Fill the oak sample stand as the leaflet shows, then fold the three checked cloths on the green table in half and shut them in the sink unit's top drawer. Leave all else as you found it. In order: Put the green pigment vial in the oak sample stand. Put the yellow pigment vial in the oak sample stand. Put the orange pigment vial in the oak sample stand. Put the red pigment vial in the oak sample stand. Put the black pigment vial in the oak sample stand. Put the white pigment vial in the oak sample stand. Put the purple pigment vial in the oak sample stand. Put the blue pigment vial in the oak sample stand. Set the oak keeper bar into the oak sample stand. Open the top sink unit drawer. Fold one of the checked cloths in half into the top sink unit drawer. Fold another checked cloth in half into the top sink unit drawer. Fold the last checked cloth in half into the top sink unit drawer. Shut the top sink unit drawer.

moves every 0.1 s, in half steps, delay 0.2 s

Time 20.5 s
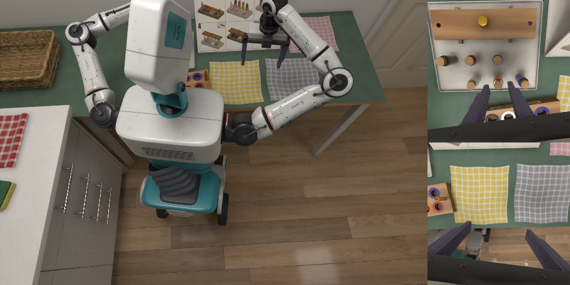C566 R541697423500600500599500490128e588656370 L439733468501600499598500519043e374671430

L502524499
hold
L499502498
hold
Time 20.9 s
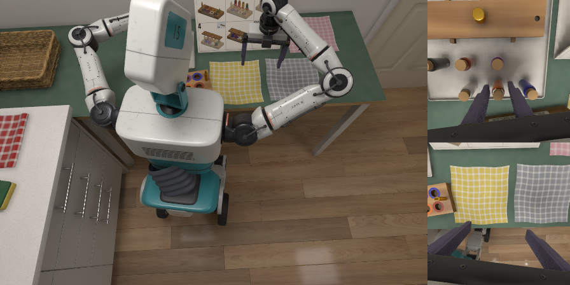C566 R541697423500600500599500490128e588656370 L440741468500600500598500519043e374674431

L500500500
L500500500500500500476
hold
L500500500
hold
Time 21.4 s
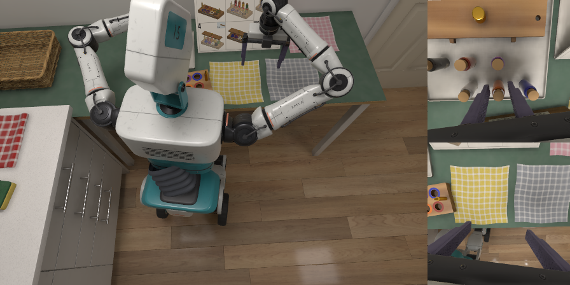C566 R541697423500600500599500490128e588656370 L440742468501600500598499519043e374674431

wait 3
L500500500500500500492
hold
hold
L500480500e503484497
L500456500
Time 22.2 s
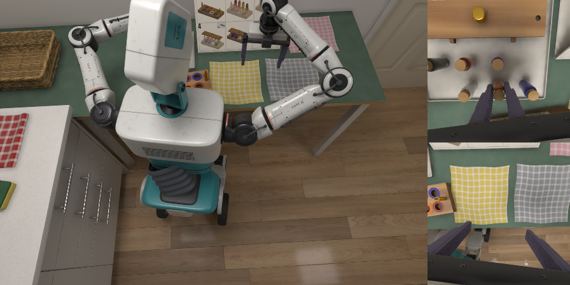C566 R541697423500600500599500490128e588656370 L439742468501600500598499519026e374674431

L500430500
L502416499
L505410491
L511418480e516458491
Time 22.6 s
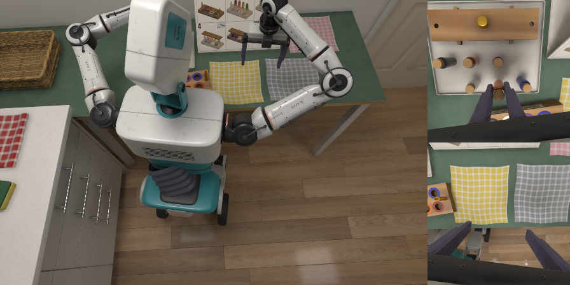C566 R541697423500600500599500490128e588656370 L440727468501600500598499519026e375668429

L527446456499498503500e516464491
L541476433e513476495
L547494424500500500500e511482495
L548498422
